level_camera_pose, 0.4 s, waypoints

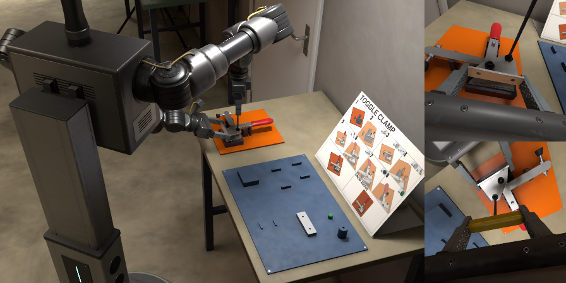R 76 1046 1546, 0 100 1, 2 -1 100, 79. L 22 1163 1554, 88 40 25, 27 0 -96, 85. Camera 2086, -1 62 79, 100 2 0
R519762636500600501502499600079 L505791638588540525527500404085

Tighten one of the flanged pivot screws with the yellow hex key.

R519762636500600500518500598060 L505791639588541525527500404080
